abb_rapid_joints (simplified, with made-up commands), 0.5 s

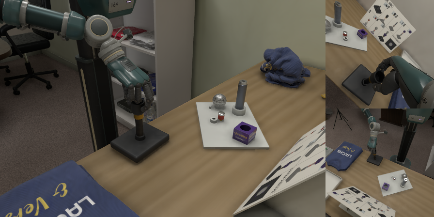R joints 103 84 -127 131 -139 48 -119, 428 -267 149, 0 0 -100, 100 10 0, 36, tips 15 20 125, 24 71 126, 6 71 126, -10 40 66, -22 39 59. Torso joints 754. Camera 884 -742 519, -53 68 -51, 80 60 -1
MoveAbsJ [102.9,84.3,-127.0,130.7,-139.2,47.5,-119.1], v10, fine, tool0;
g_MoveTo 35.9;
Set_thumb [14.5,19.7,124.7];
Set_index [24.0,70.7,125.7];
Set_middle [6.3,70.5,125.7];
Set_ring [-10.1,40.0,66.0];
Set_little [-21.6,39.0,59.0];
Set_torso [754.3];

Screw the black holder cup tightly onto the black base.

MoveAbsJ [94.6,67.5,-119.4,132.1,-140.3,86.0,-61.6], v150, fine, tool0;
g_MoveTo 19.2;
Set_thumb [16.2,34.6,121.6];
Set_index [22.9,63.9,123.5];
Set_middle [6.3,64.6,123.6];
Set_ring [-10.1,40.0,62.1];
Set_little [-20.5,40.2,55.7];
